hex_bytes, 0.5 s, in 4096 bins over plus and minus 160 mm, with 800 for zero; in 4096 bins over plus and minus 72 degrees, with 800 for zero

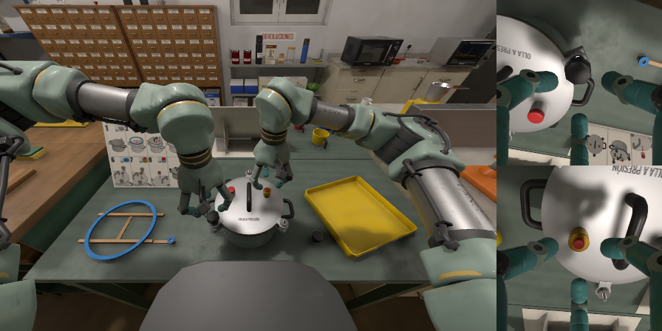R 61 372 336, 0 100 -1, -92 0 39, 45, tips 0 -31 147, 26 16 146, -27 15 146. L -99 355 241, 0 100 0, -69 0 -72, 47, tips 0 32 146, 27 -15 146, -28 -16 146. Base. Head 0 42. Camera 576, 0 68 74, 100 0 0

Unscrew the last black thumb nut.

7FC7F7802800800800AE08008008008008008008008008008087FB8337FF800839AB3800800800800800800800800800800800800800800
